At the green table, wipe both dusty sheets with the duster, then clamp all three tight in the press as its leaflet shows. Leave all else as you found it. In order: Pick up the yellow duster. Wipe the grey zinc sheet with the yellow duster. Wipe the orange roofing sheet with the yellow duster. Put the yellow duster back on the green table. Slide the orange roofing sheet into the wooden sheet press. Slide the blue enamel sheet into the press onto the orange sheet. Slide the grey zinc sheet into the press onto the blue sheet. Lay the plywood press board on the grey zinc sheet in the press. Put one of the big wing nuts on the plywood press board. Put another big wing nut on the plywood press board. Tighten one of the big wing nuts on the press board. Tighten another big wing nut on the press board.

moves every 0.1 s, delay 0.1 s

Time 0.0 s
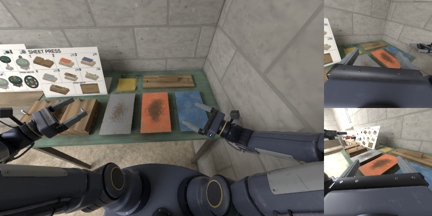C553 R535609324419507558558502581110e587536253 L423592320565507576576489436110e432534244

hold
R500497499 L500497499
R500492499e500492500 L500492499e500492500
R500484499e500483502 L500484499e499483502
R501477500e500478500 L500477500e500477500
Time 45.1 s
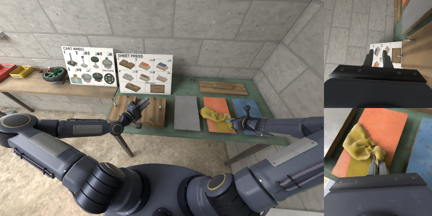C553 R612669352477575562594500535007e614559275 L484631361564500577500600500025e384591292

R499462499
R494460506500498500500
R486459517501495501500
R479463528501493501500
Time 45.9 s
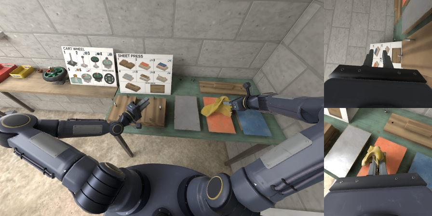C553 R599641368469574560589500545006e599547275 L484631361563500577500600500025e384591292

R470485543502497501500
R470486544502498501500
R471487543502499501500
R470487544
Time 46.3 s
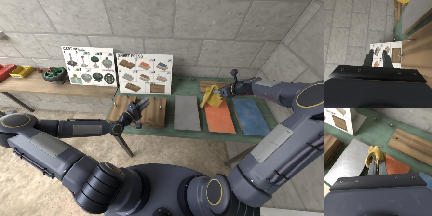C553 R587636387466573560587500549006e594549286 L484631361563500577500600500025e384591292

R470488543502500501500
R471488543
R472488543
R471488544502501501500
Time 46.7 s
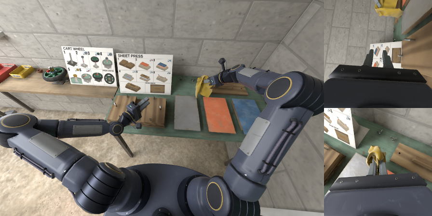C553 R575631405465571561587500549006e586554298 L484631361563500577500600500025e384591292

R471489544502502501500
R472489544502503501500
R473488544502504500500
R475489540503504501500
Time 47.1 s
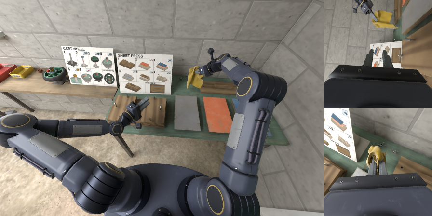C553 R562627424466570563588501547006e575562310 L484631361563500577500600500025e384591292

R479492533502504501500
R488495521
R495497509501501500500
R500498501
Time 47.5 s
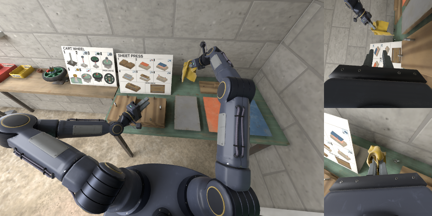C553 R555624436468569565590500543007e567573319 L484631361563500577500600500025e384591292

hold
R501499498501500500500
hold
hold
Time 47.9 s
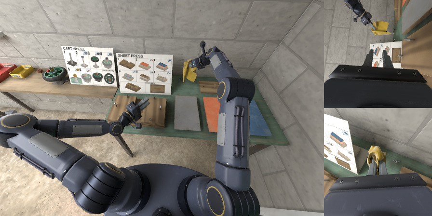C553 R555624436469568566590500543007e566573320 L484631361563500577500600500025e384591292

hold
hold
hold
hold
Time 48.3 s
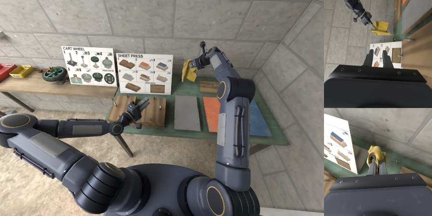C553 R555624436469568566590500543007e566573320 L484631361564500577500600500025e384591292

hold
hold
hold
hold
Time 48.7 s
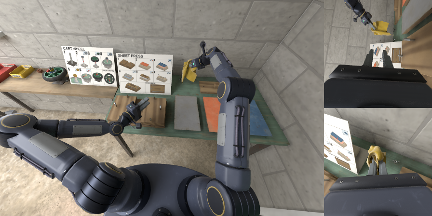C553 R555624436469568566590500543007e566573320 L484631361564500577500600500025e384591292

hold
hold
hold
hold
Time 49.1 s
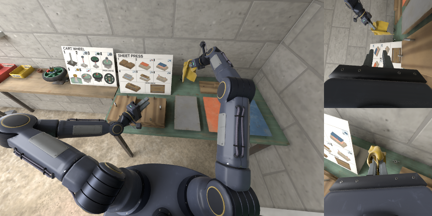C553 R555624436469568566590500543007e566573320 L484631361564500577500600500025e384591292

hold
hold
hold
hold
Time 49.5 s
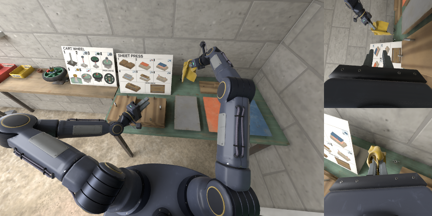C553 R555624436469568566590500543007e566573320 L484631361564500577500600500025e384591292

hold
hold
hold
hold
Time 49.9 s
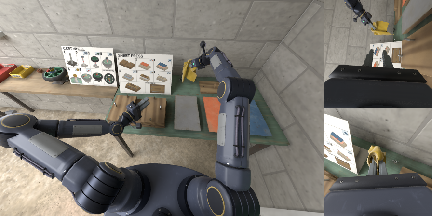C553 R555624436469568566590500543007e566573320 L484631361564500577500600500025e384591292

hold
hold
R499504486
R498509473
R498512465
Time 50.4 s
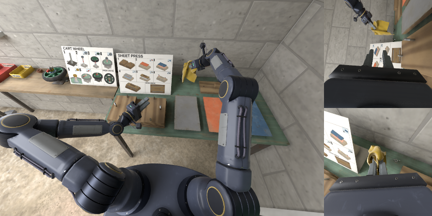C553 R554625433469568566590500543007e567571318 L484631361564500577500600500025e384591291

R498517465
R498526478
R500535493
R501539506
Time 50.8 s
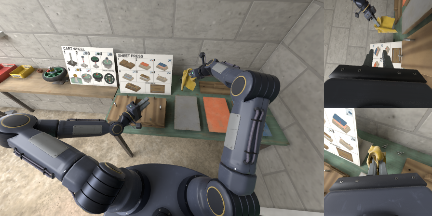C553 R554634423469568567590499543006e571561311 L484631361564500577500600500025e384591292

R502539512
R502537515
R502538515
R502537515
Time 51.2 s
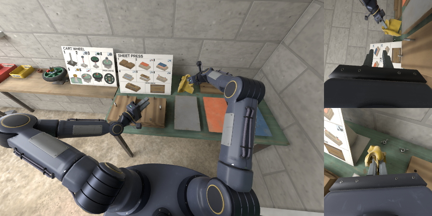C553 R554651428469568566590500543006e572572318 L484631361564500577500600500025e384591292

R502536515
R503538515
R502537514
R502534511
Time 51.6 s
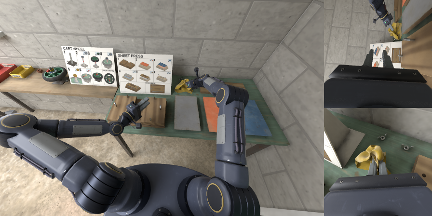C553 R555667434468568566590500543006e572588325 L484631361563500577500600500025e384591292

R502529507
R502518503
hold
hold
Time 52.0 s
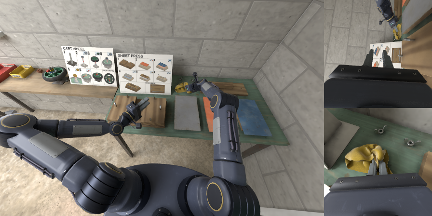C553 R555677437468568566590500543007e571601329 L484631361563500577500600500025e384591292

hold
R500499499500500500540
R500499498500500500540
R500499498500500500540
R500499499501500500540
R500499499500500500537
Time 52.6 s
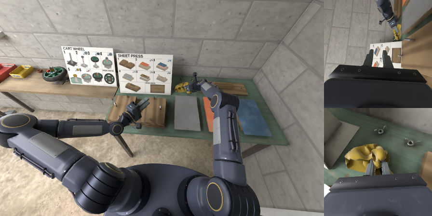C553 R555677437469568566590500543025e571600329 L484631361564500577500600500025e384591292

hold
hold
hold
hold
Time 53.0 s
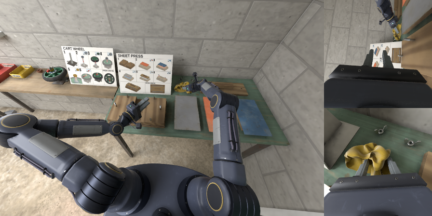C553 R555677437469568566590500543055e571600329 L484631361564500577500600500025e384591292

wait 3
R501480499
R501462498501500499500
R505458493505499494500
R509473485507498489500
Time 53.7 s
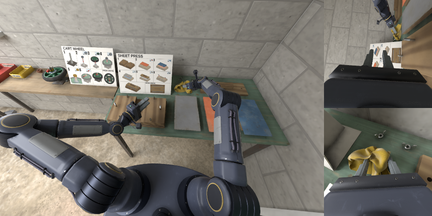C553 R555669437469568567590499543055e571594327 L484631361564500577500600500025e384591291

R512481478509497486500
R515484472509497485500
R518488468509498484500
R519489466509498484467
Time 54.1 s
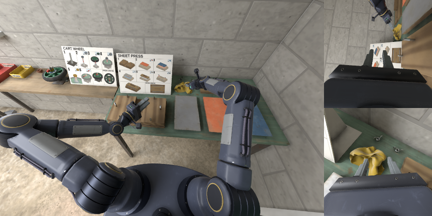C553 R560660429479564574587477545055e577579320 L484631361564500577500600500025e384591292

R518491466509498485500
R519491465509497485500e536490477
R519492464510497485500e531492478
R519493465510498485500e526494479
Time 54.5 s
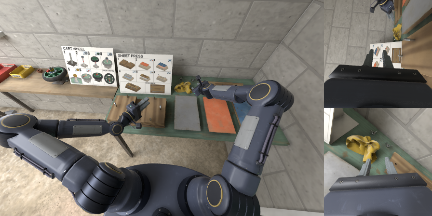C553 R568656415490557581577453543033e592572310 L484631361564500577500600500025e384591292

R519494465510498485500e523496480
R519494465509498485500
R519495465509498485500
R519495465510498485500
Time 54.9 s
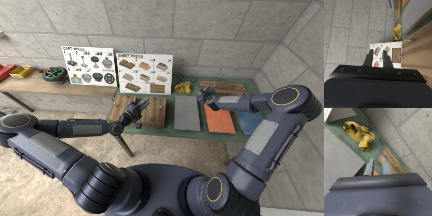C553 R576653401499546589563431537022e602569302 L484631361564500577500600500025e384591292

R518496466510498485500
R518496465510498485500
R518496466510498485500
R518496467510498485500
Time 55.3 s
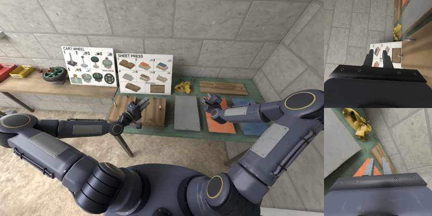C553 R583652387505533594545415527022e607568296 L484631361564500577500600500025e384591292

R517497468510498485500
R516497470510498485500
R516498471510499485500
R514498474510499485500
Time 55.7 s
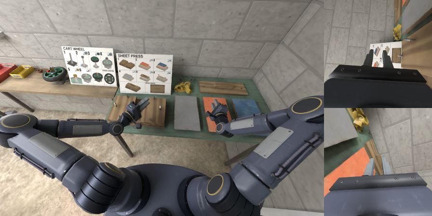C553 R590650374507518598524404515022e612570292 L484631361564500577500600500025e384591292

R512498477510499485500
R510498483510499486500
R505499490506499491500
hold
